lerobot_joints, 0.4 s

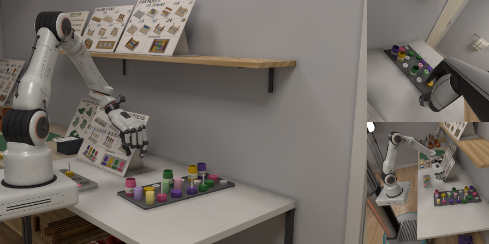R joints -37 23 111 -65 73 115, 550 184 147, 10 1 -100, 36 -93 3, 28, tips 21 32 176, 21 101 178, 9 62 105, -14 57 94, -30 56 84. Torso joints 517. Base. Camera -337 -1416 626, 57 80 -19, 82 -58 1
{"j1.pos": -36.8, "j2.pos": 22.7, "j3.pos": 111.3, "j4.pos": -64.8, "j5.pos": 72.7, "j6.pos": 114.7, "grip.pos": 21, "thumb_x.pos": 21.4, "thumb_y.pos": 31.9, "thumb_z.pos": 176.3, "index_x.pos": 21.2, "index_y.pos": 101.1, "index_z.pos": 177.9, "middle_x.pos": 9.2, "middle_y.pos": 61.6, "middle_z.pos": 105.1, "ring_x.pos": -13.7, "ring_y.pos": 57.1, "ring_z.pos": 94.0, "little_x.pos": -30.2, "little_y.pos": 55.5, "little_z.pos": 84.4, "t1.pos": 516.8, "forward.pos": 0.0, "left.pos": 0.0, "turn_left.pos": 0.0}

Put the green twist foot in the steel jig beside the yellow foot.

{"j1.pos": -26.1, "j2.pos": 26.2, "j3.pos": 106.6, "j4.pos": -66.8, "j5.pos": 68.1, "j6.pos": 110.3, "grip.pos": 20, "thumb_x.pos": 21.6, "thumb_y.pos": 31.7, "thumb_z.pos": 176.4, "index_x.pos": 21.0, "index_y.pos": 100.6, "index_z.pos": 177.8, "middle_x.pos": 9.3, "middle_y.pos": 61.7, "middle_z.pos": 105.7, "ring_x.pos": -13.7, "ring_y.pos": 57.2, "ring_z.pos": 94.2, "little_x.pos": -30.1, "little_y.pos": 55.2, "little_z.pos": 83.8, "t1.pos": 516.8, "forward.pos": 0.0, "left.pos": 0.0, "turn_left.pos": 0.0}
